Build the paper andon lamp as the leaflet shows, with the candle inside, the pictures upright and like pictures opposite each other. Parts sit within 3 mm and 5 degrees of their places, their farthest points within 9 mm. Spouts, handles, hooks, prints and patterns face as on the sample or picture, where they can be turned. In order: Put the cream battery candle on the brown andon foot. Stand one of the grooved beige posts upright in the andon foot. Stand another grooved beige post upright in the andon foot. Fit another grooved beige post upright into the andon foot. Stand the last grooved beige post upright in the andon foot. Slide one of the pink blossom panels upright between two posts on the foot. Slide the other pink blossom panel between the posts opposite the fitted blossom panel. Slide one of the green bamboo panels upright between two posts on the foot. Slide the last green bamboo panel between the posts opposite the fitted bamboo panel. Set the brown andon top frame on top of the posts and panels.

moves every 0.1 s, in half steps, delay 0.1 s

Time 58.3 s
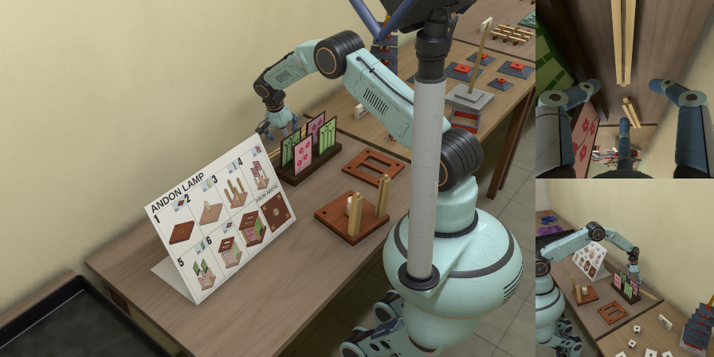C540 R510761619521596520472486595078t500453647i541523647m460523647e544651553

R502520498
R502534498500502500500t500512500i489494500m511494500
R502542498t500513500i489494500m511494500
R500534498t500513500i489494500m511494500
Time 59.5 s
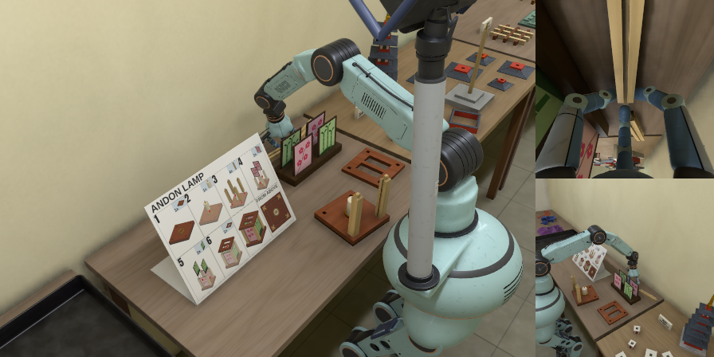C540 R511771618521595521473485595023t500481646i518511646m485509645e542657554

hold
R498492500t500502500i498497499m499500500
R498482498498500502500t500501500
R496468494494500504500i499498499m499501500
R491454493492500507500
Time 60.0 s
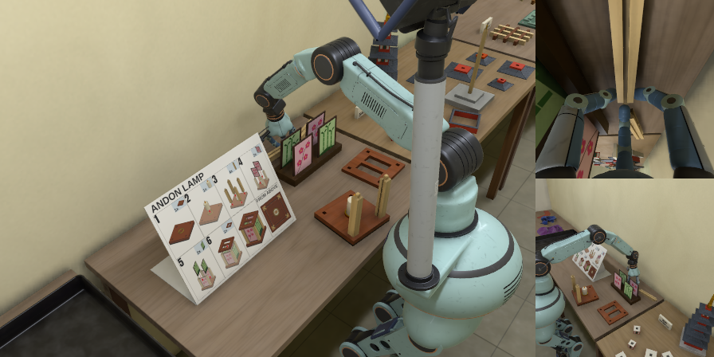C540 R510768618520596520473486595023t500480646i518511646m484509645e543654554

R485438485493500509500
R478432477491500511500
R470430470489500511500
R463436464489500509500
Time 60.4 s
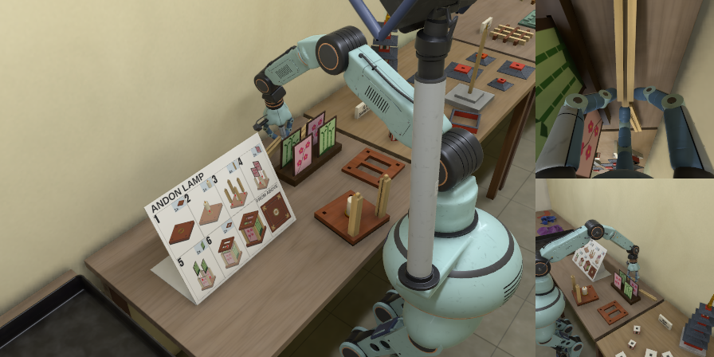C540 R506755614513598514474490596024t500480646i518511646m484510645e546644550

R457440459489500509500
R455450455489500511500
R453452453489500511500m499500500
R453458453491500509500
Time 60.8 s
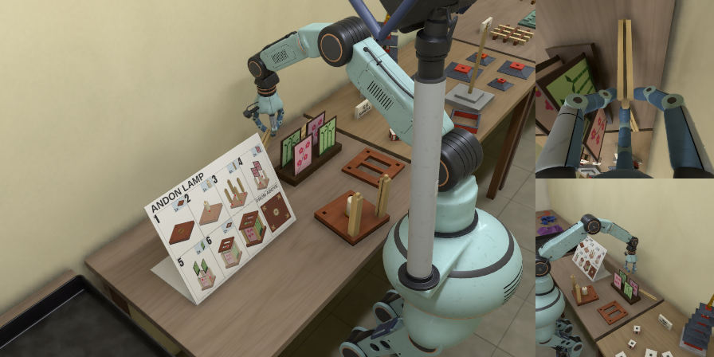C540 R496742605506600506474496597024t500480646i518511646m484510645e545638545

R459460461492500507500
R470466470494500504500
R481474479496500504500
R489484489496500502500
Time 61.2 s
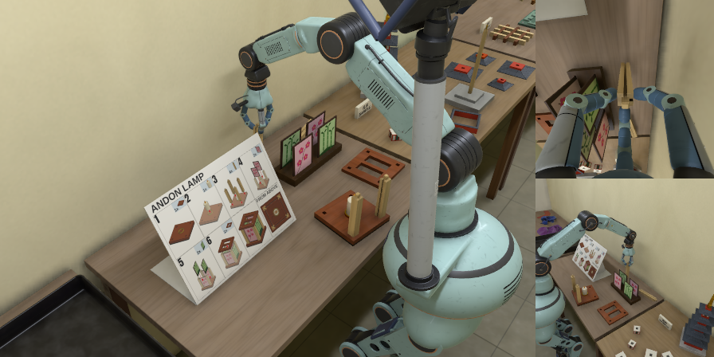C540 R488734596501600501474499597025t500480646i518511646m483510645e545635542

R496492496
hold
hold
R500500500
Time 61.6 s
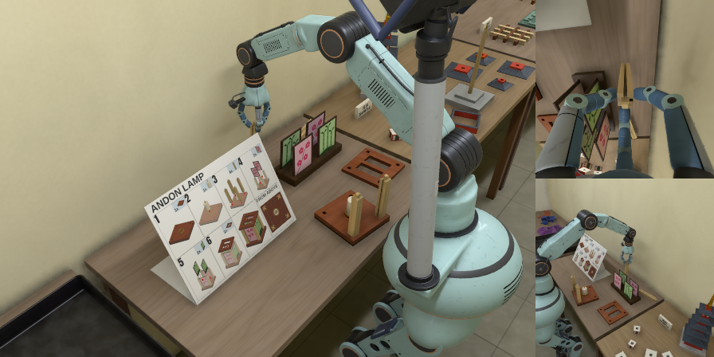C540 R487732595501600500474500597025t500480646i518511646m483510645e545635542

R500498500t500503499i497498499m502499500
R500492500t500505498i495496498m504498499
R496482496i494496498m505498499
R483474483t500505498i494495498m504498499
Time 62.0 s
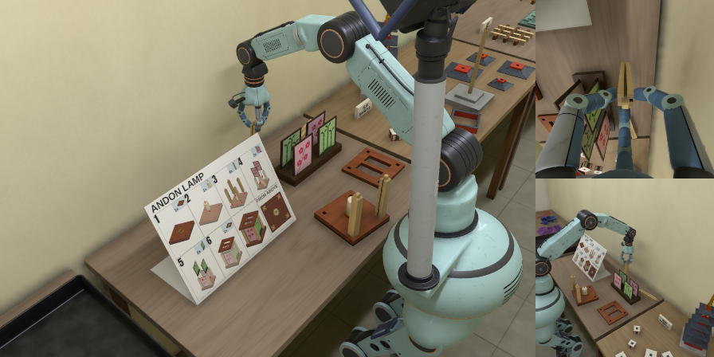C540 R487731595501600500474500597022t500481646i517511646m485508645e545634541

R468470468t500505498
R459470459i495494497m502499499
R459474461
R470480472
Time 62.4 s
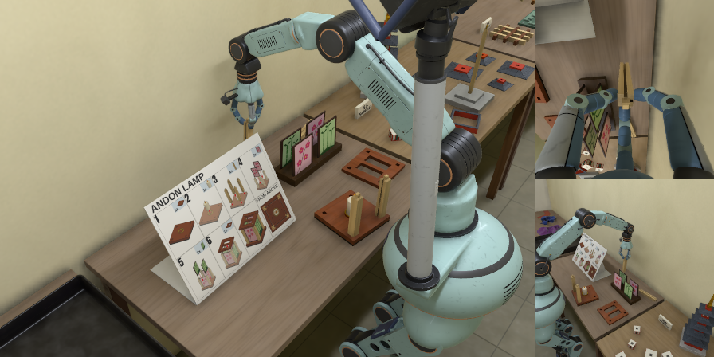C540 R480725588501600500474500597020t500481646i517511646m487508645e542632537

R483488483
R491494493
hold
Ri496493498
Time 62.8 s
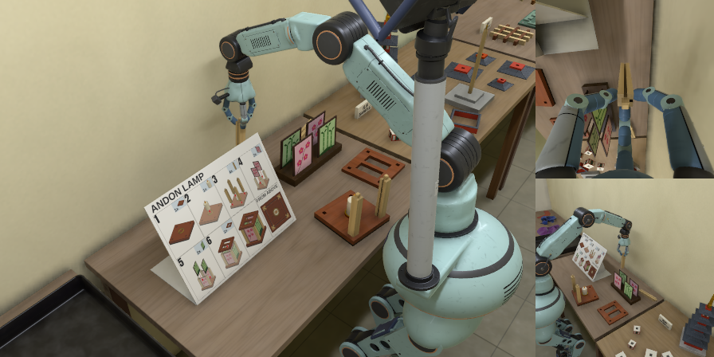C540 R476722585501600500474500597020t500481646i517511646m487508644e541632535

hold
hold
B497495500
B493488500
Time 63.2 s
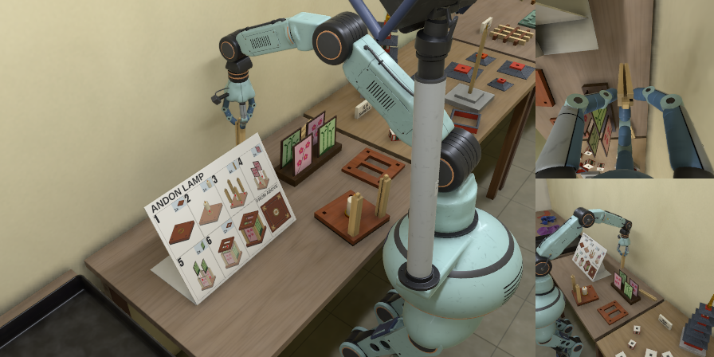C540 R476723585501600500474500597020t500481646i518511647m487508644e542632536

B488481500
Ri495493497m501500500 B484474500
B481470500
B481470500
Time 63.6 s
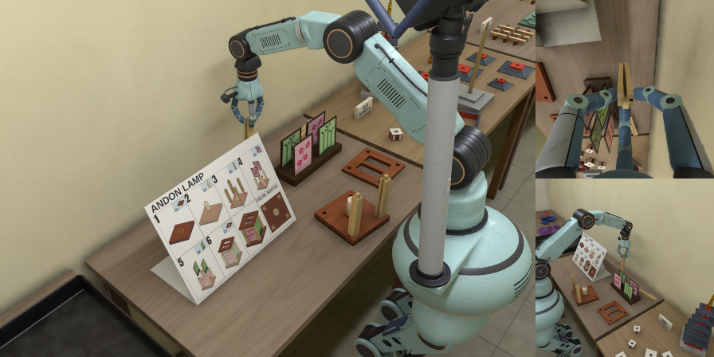C540 R487723588501600500474500597020t500481646i518511647m487508644e554632539

B481471500
B484475500
B488481500
B493488500
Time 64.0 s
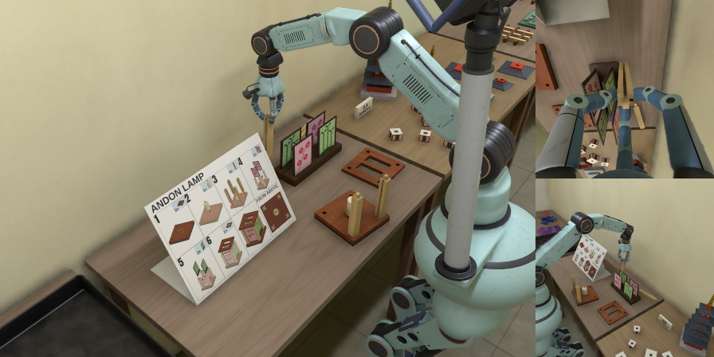C540 R501722593500600500474500597020t500481646i518511647m487508645e567632543

hold
hold
hold
hold
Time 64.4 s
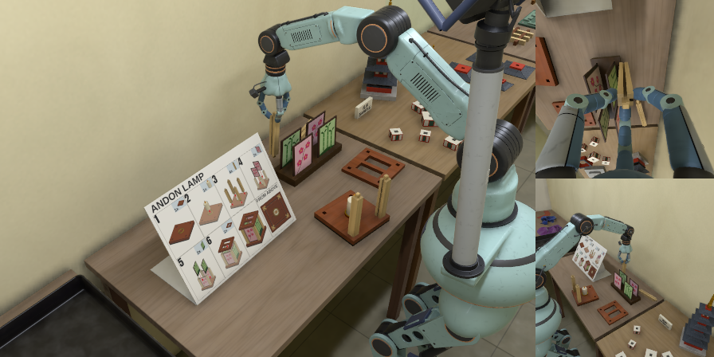C540 R502723593501600500474500597020t500481646i518511647m487508645e568632544

hold
Rt500506498m499500500
hold
hold
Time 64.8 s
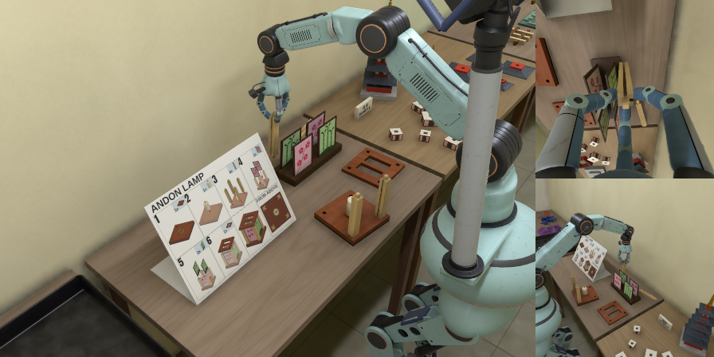C540 R503723593501600500474500597021t500481646i518511647m487508645e568632544

Rt500505498i494494497m502498499
hold
R498500500500498500500
R490498499500490500500m501500500
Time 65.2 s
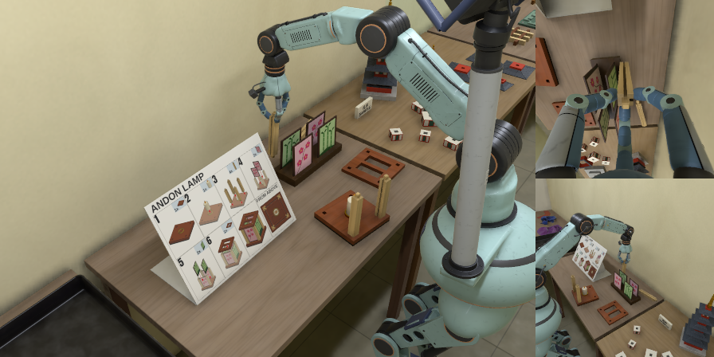C540 R503723593501600500474500597020t500481646i518511647m487507644e568633544

R480496495498480500500
R463494493498464498500
R451492491498450500500
R443490488498440500500
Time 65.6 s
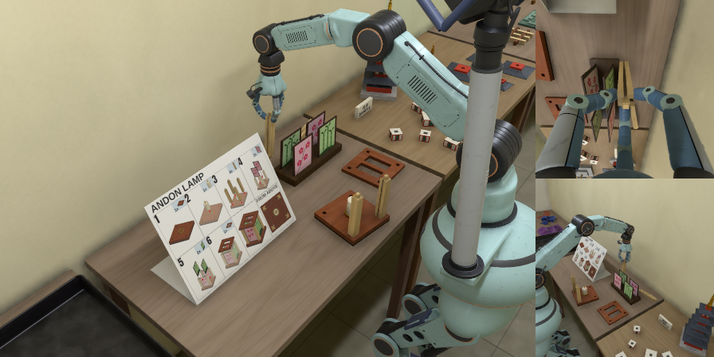C540 R497721592501600499455502589020t500481646i518511647m487508645e563639544

R447488486496436500500
R461488481496434500500
R480486475498434502500
R502482468498432504500
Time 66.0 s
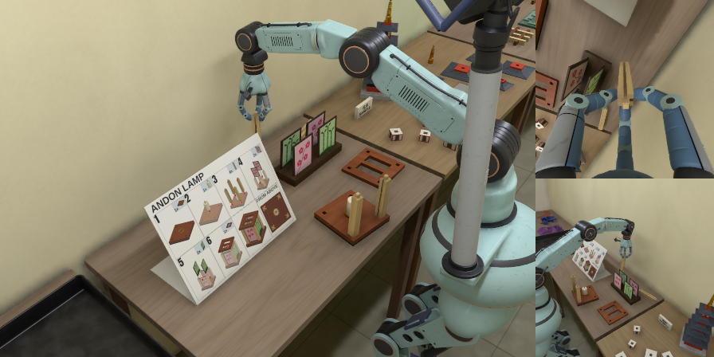C540 R487719589502600497418504557020t500481646i518511647m487508645e558646543

R523480462498434504500
R545478457498434504500m500501500
R565478449498434504500
R584474442500432506500
